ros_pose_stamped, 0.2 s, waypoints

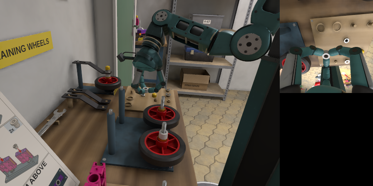R 301 -276 52, 0 -1 -100, -93 -36 0, 15, tips 0 -17 135, 13 8 136, -13 8 136. Base. Camera 615 218 329, -46 -78 -43, -87 49 4
pose: {position: {x: 0.3009, y: -0.2757, z: 0.0518}, orientation: {x: 0.824, y: -0.567, z: 0.001, w: 0.003}}
gripper: {position: 0.0153}
thumb: {thumb_x: 0.0000, thumb_y: -0.0169, thumb_z: 0.1354}
index: {index_x: 0.0133, index_y: 0.0077, index_z: 0.1357}
middle: {middle_x: -0.0135, middle_y: 0.0078, middle_z: 0.1356}
base: {forward: 0.0000, left: 0.0000, turn_left: 0.000}

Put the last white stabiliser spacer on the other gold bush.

pose: {position: {x: 0.3087, y: -0.2303, z: 0.0837}, orientation: {x: 0.824, y: -0.567, z: 0.000, w: 0.002}}
gripper: {position: 0.0006}
thumb: {thumb_x: 0.0000, thumb_y: -0.0130, thumb_z: 0.1332}
index: {index_x: 0.0073, index_y: 0.0043, index_z: 0.1320}
middle: {middle_x: -0.0074, middle_y: 0.0043, middle_z: 0.1318}
base: {forward: 0.0002, left: 0.0000, turn_left: 0.000}
